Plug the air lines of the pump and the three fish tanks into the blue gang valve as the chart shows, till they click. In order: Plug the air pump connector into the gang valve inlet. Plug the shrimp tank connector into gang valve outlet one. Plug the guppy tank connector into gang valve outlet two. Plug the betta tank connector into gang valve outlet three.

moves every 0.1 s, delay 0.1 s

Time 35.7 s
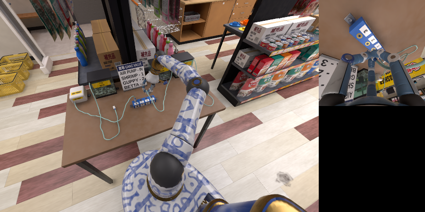C550 R481651411465590476433458439006t500491644i509501645m486506646e539592354

R477507496479514503500
R483510496485511502500m523490485
R490511498491506501500i478502488
R497511499
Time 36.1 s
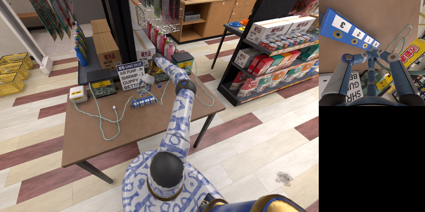C550 R473655409457582463426444462006t500491644i509501645m486506646e531599358

R499508500t500502498
Rt500502499
R500501500500501500500
hold
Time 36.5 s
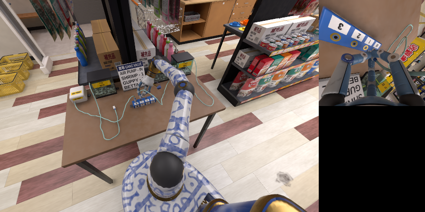C550 R473657409456582462426443463006t500491644i509501645m486506646e531600358

hold
hold
hold
hold
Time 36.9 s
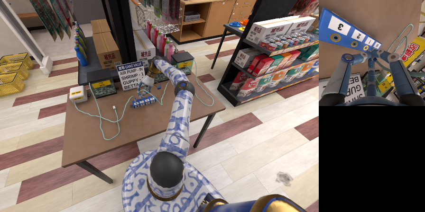C550 R473657409456582463426443463006t500491644i509501645m486506646e531601358

Rm524490484
hold
hold
hold
R499503499502500499500
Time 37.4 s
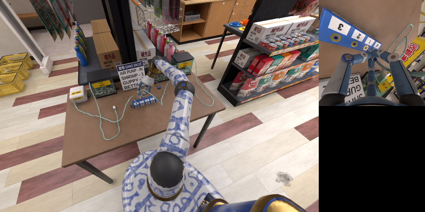C550 R473657409456582463426443463006t500491644i510501645m487506646e531600358

R498507498503500498500
R499507498502500498500
R500506499
R500505500
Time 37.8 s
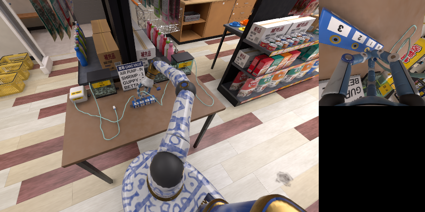C550 R473660409458584465425446462006t500491644i510501645m487506646e533600358

R499504500
R499505500
R499506500m524490484
R499508500
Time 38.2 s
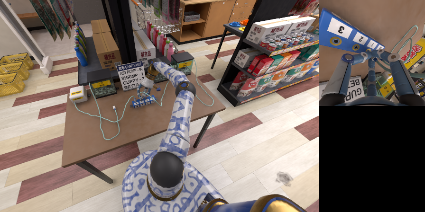C550 R473661409458584465425446462006t500492644i510501644m487507646e532601358

R498509500t500501500
R498510500
R498510500
R498508499i477500489
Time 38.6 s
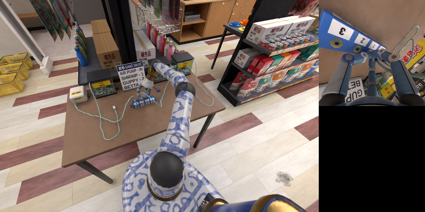C550 R473663409458583465425446462006t500492644i510502644m487508646e532602358

R498507499
hold
hold
Rt500507495i482493490m518489489
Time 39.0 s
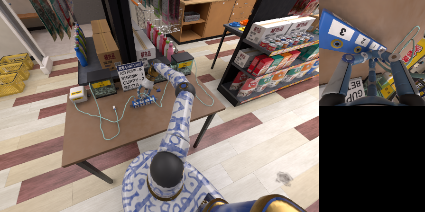C550 R473663409458583465425446462006t500492644i510502644m487508645e532602358

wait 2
Ri482494490
R498505499t500503499i490497496m510494496
R499502499t500500501i499500500m500500501
R499500499t500499500i501501500m499500500
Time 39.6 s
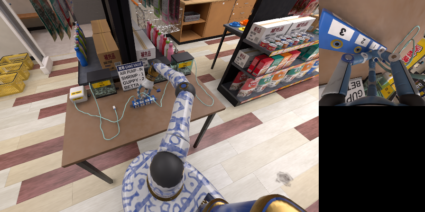C550 R473663409458583465425446462007t500492643i511501644m487508646e532602358

R499500499t500498500i501501500m499501500
R499499499t500498500i502502500m499501499
R499498500t500497500i502502500m499502499
R501496501t500494500i505505500m497503499
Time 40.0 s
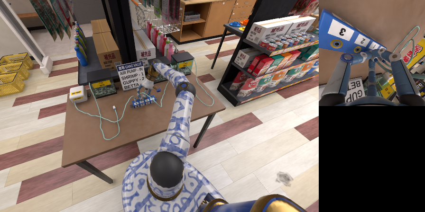C550 R473663409458584465425446462011t500490643i513502645m485509646e533602358

R504493502t500484502i510509501m491505500
R510490504t500485503i510509502m492504501
R516488508i507507502
R523489512504497500500t500496501
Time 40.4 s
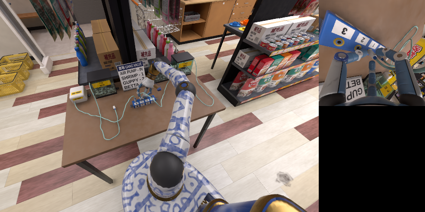C550 R476660410458584465425446462034t500475646i522511646m477514646e533600358

R529492515509493499500
R536494516515489498500t500499500i501501500
R543494519521485497500
R548494521525482497500
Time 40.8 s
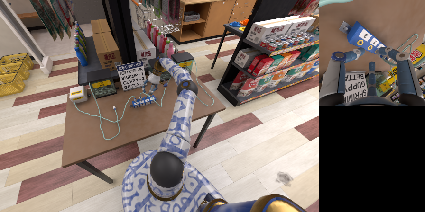C550 R489656416463589473430454445039t500473646i524513646m476514646e538596355

R549495521526481496500
R549496520526482496500
R550499519526482497500e538496477
R551501517526482497500e541503474
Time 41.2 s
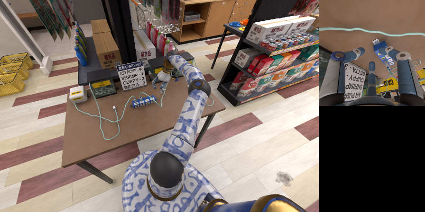C550 R510655426472596498448483416039t500472646i524514646m476514646e551592348

R551504516527482497500e541505472
R551506515527482497500e539509471
R552508514526482497500
R552510513526482497500
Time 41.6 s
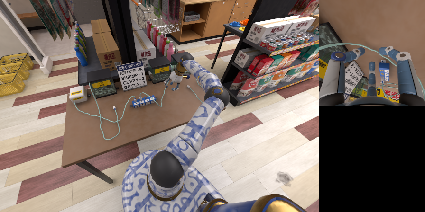C550 R532657433473593525473518405039t500472646i524514646m476514646e567596336

R553512512527482497500
R554515511527482497500
R554516511527482497500
R552516511526483497500
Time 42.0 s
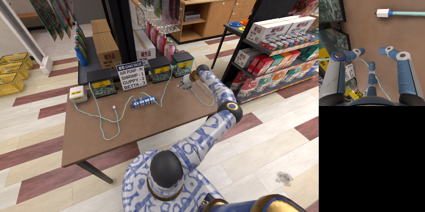C550 R553662438467581549501552415039t500472646i524514646m476514646e578611325

R550515510524484497500
R541514507519487497500
R529511505514491498500
R516506503508495499500
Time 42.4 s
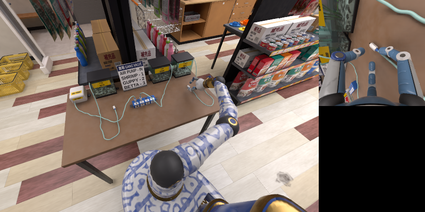C550 R571667441457565562520574436039t500472646i524514646m476514646e577626324

R506503502504498500500
hold
R500500500
hold
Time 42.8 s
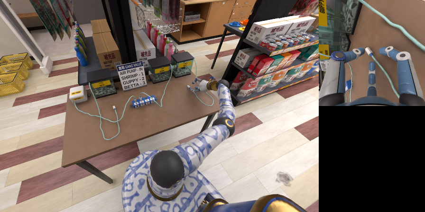C550 R574668442455562564522578441039t500472646i524514646m476514646e576627325

hold
hold
R493499504i499500500
R486499507t500504499i494497498m505497498
R481499510500500499500t500501500i498499500m501499500
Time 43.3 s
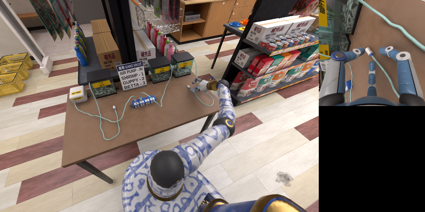C550 R572668443455562564522578441039t500472646i524514646m476514646e576627326

R482500510t500502499i497498499m503498499
R486504507t500507498i491495497m509494497
R493508504t500499500i500500501m499500500
R498511501t500504499i495497498m505497498
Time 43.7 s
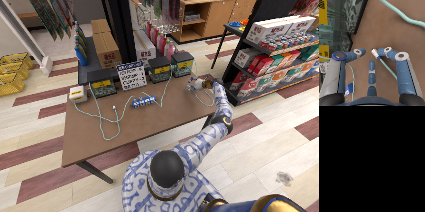C550 R566669447455562564523577441025t500478645i517510644m483510644e574628328

R499511500t500498502i502501502m497502502
R500507500t500501501i498499501m500500502
R500505500t500501501m500500502
R499505501t500504501i498502502m502499501
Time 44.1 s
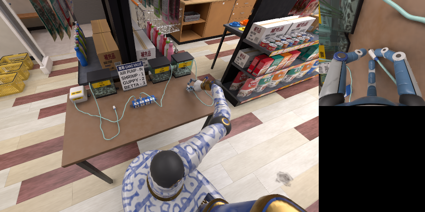C550 R566672447456562564523577441025t500477646i515505645m481511646e574629328

Ri498502502m504498501
R498505501t500504500i497503501m504499500
Rt500505500i496502501m504499500
R499505500t500505500i496503501m505499500
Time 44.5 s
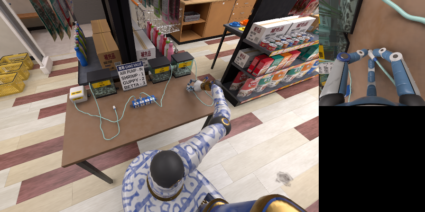C550 R566672447456562564523577441016t500482647i513502645m485507646e574629328

Rt500505500i500506501m500502500
Rt500505500m500503500
Rt500503498i495503499m505500498
R499501501t500508495i488499495m513495494
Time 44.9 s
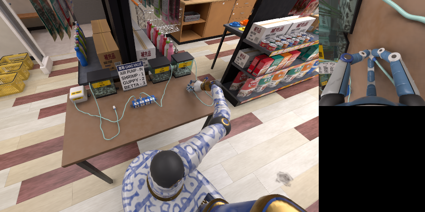C550 R566673447456562565523578441012t500487647i512501645m485506646e574629328

R499497501t500513493i481495491m520491490
R499491500t500513493i481495490m520491489
R500486500i481495489m520490488
R500484500t500508496m521489487
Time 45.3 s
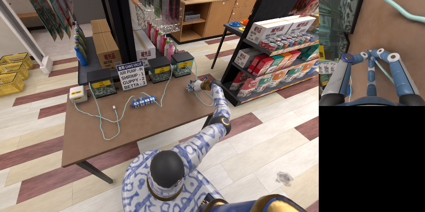C550 R566670447455562564523577441006t500491644i510500645m486506646e574628328

R500486500i481495489
R500490499m521490487
R500495500
hold
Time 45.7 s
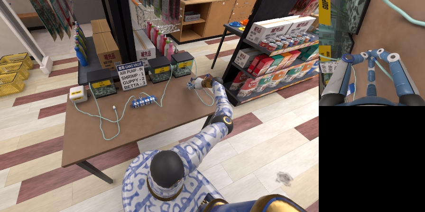C550 R566666447455562564523577441006t500491644i510500645m487506646e575626328

Rt500507496i480496489
hold
hold
R497492498499502500500
R491484496496504501500
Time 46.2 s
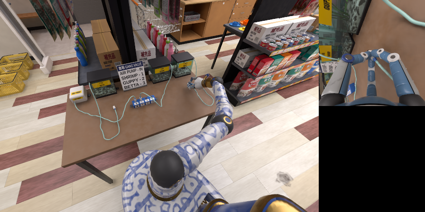C550 R566666447455562564523577441006t500491644i510500645m487506646e575625327

R478480489488508502500i479497488
R464482484480513503500
R456484479475517503500
R453485478474518504500e493452507
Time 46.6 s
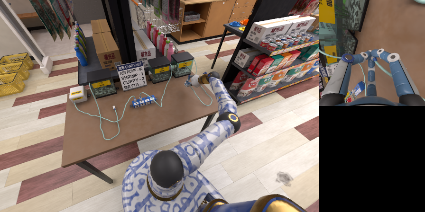C550 R555659442463573557510564424006t500491644i510501645m487506646e578609325

R453486478473519504500e485456513
R453487478473519504500e479462519
R452488479472519503500t500506497i479498488
R451490480472519504500
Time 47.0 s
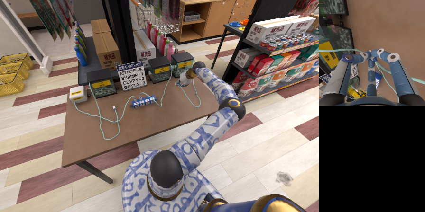C550 R537654432473589537482533407006t500491644i510501645m487506646e570593331

R451492481472519504500
R451494482472518504500
R451497483472519503500
R450499484473519503500i478499488m521491487
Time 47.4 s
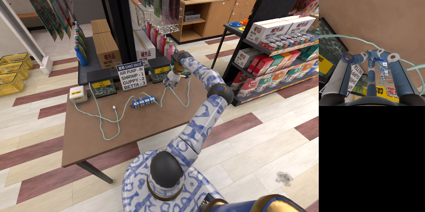C550 R517651424474596509455497411006t500491644i510501645m487506646e556587343

R450501484473519504500
R450503484473519504500t500505497
R452504486474518504500
R456505486476517503500t500505498
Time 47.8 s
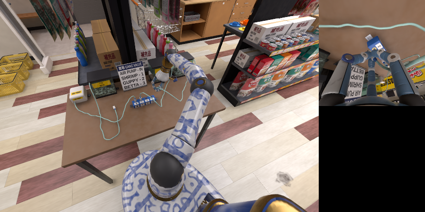C550 R496651417468593482433464435006t500491644i510501645m487507646e541591353

R466506489481514502500t500510494i482494489m520490488
R476508492486509502500
R487510496493505502500
R495511499497502501500t500509495i481495489
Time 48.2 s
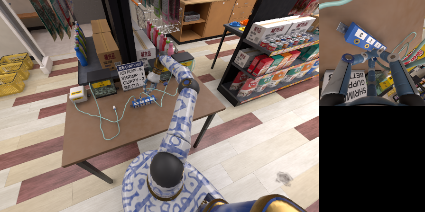C550 R483654413460585467425449458006t500492644i510500645m487507646e534597357

R500507500
R500504500
hold
hold
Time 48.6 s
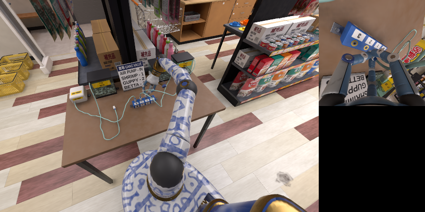C550 R482657413459585466425448460006t500492644i510500645m487507646e533598357

hold
hold
hold
hold
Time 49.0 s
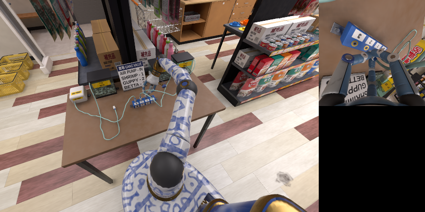C550 R482657413459585466425448460006t500492644i510500645m487507646e533598357

hold
R499504500498500497500
R498508500496500495500
R498508500
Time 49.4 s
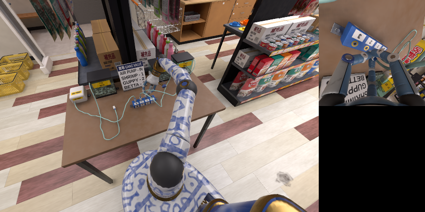C550 R482658413461585465424449461006t500492644i510500645m487507646e530599358

R500506500499500498500
R500505500
R499505500
R500506500
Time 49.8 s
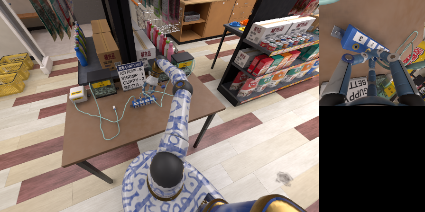C550 R482660413463585463422450461006t500492644i510500645m488508646e529600359

R500507500
R499509500
R498510500
R498511500
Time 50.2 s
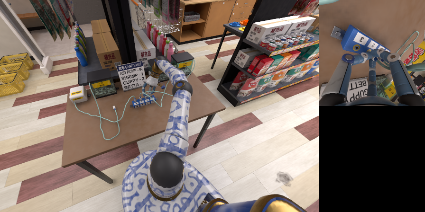C550 R482661413463585463423450461006t500493643i511500645m488509646e529601359

R498511500
R498509499
hold
hold
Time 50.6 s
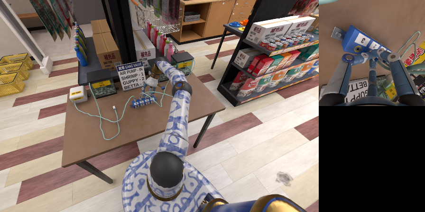C550 R482663413463585463423450462005t500494643i511500645m489510646e528602360

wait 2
R498505499i482494490m517487490
R499502499t500500499i490498494m510491493
R499501499t500488503i504506500m497498499
R499500499500500500500t500482504i512511502m490503501
Rt500482504i513512503m489505502
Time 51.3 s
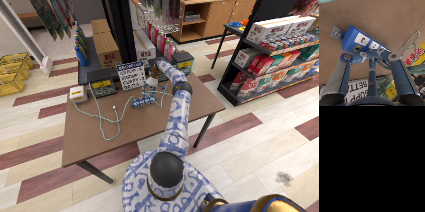C550 R482663413463585463422450462016t500485645i515502645m485509645e529601359

R501498500t500493502i507509502m495502501
R504495501t500489503i507510501m495502501
R508492503t500487502i506510500m496502500
R513489507t500487502i506508500
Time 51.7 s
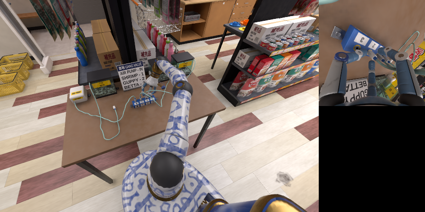C550 R483660413463585463422450462038t500473647i524515647m478513647e529600359

R516488512502498500500t500493501
R512485518508493499500t500502500
R504480522515488498500t500505499i498497500
R493472520521484498500i497496500
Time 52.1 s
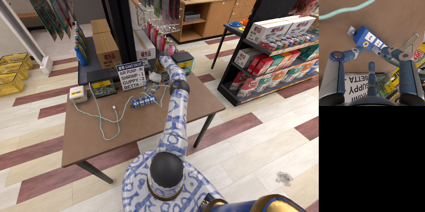C550 R488654420467589469426455450045t500470647i528519647m475514647e524599360

R484465514524481498500i497495500
R475460502525481497500i497496500e518460485
R465461490525481498500e522457481
R457471479525481498500e521459478
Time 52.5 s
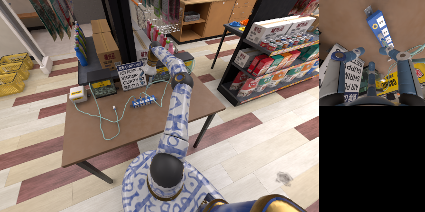C550 R478640423476597494443481420040t500472647i524513647m475514647e529583354

R452484471524481498500
R449494467523481499500i501501500
R448499466522482499500i501501500
R448501466522482499500
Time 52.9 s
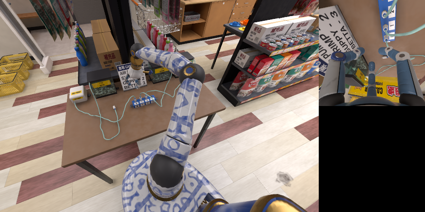C550 R458636412479596520467513406040t500472647i524514647m475514647e532569346

R449503466523481499500e488477489
R453509467523481499500e484479490
R458518469524481499500e479481492
R467531471524480498500e478488496
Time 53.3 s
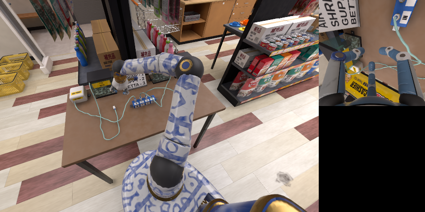C550 R438640400473585545494545411041t500472647i524514647m475514647e525560342

R477541474523480498500e483503506
R487547478521482499500e492522518
R493545483518485500500e500537526
R496534489513489500500
